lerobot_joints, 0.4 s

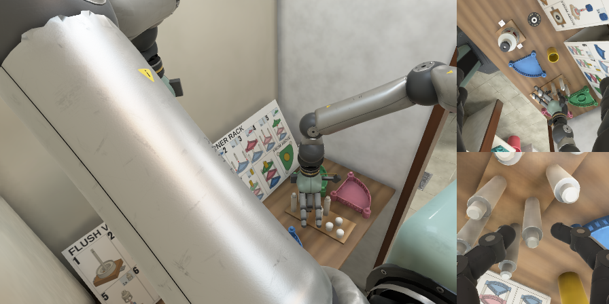R joints 74 31 -106 77 -63 -8 -7, 549 -207 91, 0 0 -100, -80 61 0, 33, tips 0 -26 145, 23 103 129, 0 25 146, -23 103 129. L joints 136 15 -134 80 -72 48 -63, 599 173 535, -1 0 -100, 88 -47 -1, 126, tips 0 76 145, 23 -74 147, 0 -74 147, -23 -74 147. Torso joints 915. Base. Camera 80 309 916, 68 -36 -64, -55 -83 -12
{"right_j1.pos": 73.9, "right_j2.pos": 30.7, "right_j3.pos": -106.3, "right_j4.pos": 76.9, "right_j5.pos": -62.6, "right_j6.pos": -8.1, "right_j7.pos": -6.5, "right_grip.pos": 26, "right_thumb_x.pos": 0.0, "right_thumb_y.pos": -26.0, "right_thumb_z.pos": 145.0, "right_index_x.pos": 23.0, "right_index_y.pos": 102.9, "right_index_z.pos": 128.8, "right_middle_x.pos": 0.0, "right_middle_y.pos": 24.8, "right_middle_z.pos": 146.3, "right_ring_x.pos": -23.0, "right_ring_y.pos": 102.9, "right_ring_z.pos": 128.8, "left_j1.pos": 135.9, "left_j2.pos": 15.4, "left_j3.pos": -133.8, "left_j4.pos": 79.7, "left_j5.pos": -71.6, "left_j6.pos": 48.2, "left_j7.pos": -63.4, "left_grip.pos": 100, "left_thumb_x.pos": 0.0, "left_thumb_y.pos": 75.7, "left_thumb_z.pos": 144.9, "left_index_x.pos": 23.0, "left_index_y.pos": -74.1, "left_index_z.pos": 146.5, "left_middle_x.pos": 0.0, "left_middle_y.pos": -74.1, "left_middle_z.pos": 146.5, "left_ring_x.pos": -23.0, "left_ring_y.pos": -74.1, "left_ring_z.pos": 146.5, "t1.pos": 914.9, "forward.pos": 0.0, "left.pos": 0.0, "turn_left.pos": 0.0}

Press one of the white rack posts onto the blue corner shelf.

{"right_j1.pos": 73.1, "right_j2.pos": 30.3, "right_j3.pos": -106.5, "right_j4.pos": 75.8, "right_j5.pos": -61.7, "right_j6.pos": -8.2, "right_j7.pos": -7.2, "right_grip.pos": 17, "right_thumb_x.pos": 0.0, "right_thumb_y.pos": -22.4, "right_thumb_z.pos": 144.9, "right_index_x.pos": 23.0, "right_index_y.pos": 102.2, "right_index_z.pos": 128.8, "right_middle_x.pos": 0.0, "right_middle_y.pos": 20.4, "right_middle_z.pos": 146.5, "right_ring_x.pos": -23.0, "right_ring_y.pos": 102.2, "right_ring_z.pos": 128.8, "left_j1.pos": 135.9, "left_j2.pos": 15.4, "left_j3.pos": -133.8, "left_j4.pos": 79.7, "left_j5.pos": -71.6, "left_j6.pos": 48.2, "left_j7.pos": -63.4, "left_grip.pos": 100, "left_thumb_x.pos": 0.0, "left_thumb_y.pos": 75.8, "left_thumb_z.pos": 144.9, "left_index_x.pos": 23.0, "left_index_y.pos": -74.1, "left_index_z.pos": 146.5, "left_middle_x.pos": 0.0, "left_middle_y.pos": -74.1, "left_middle_z.pos": 146.5, "left_ring_x.pos": -23.0, "left_ring_y.pos": -74.1, "left_ring_z.pos": 146.5, "t1.pos": 914.9, "forward.pos": 0.0, "left.pos": -0.1, "turn_left.pos": 0.0}
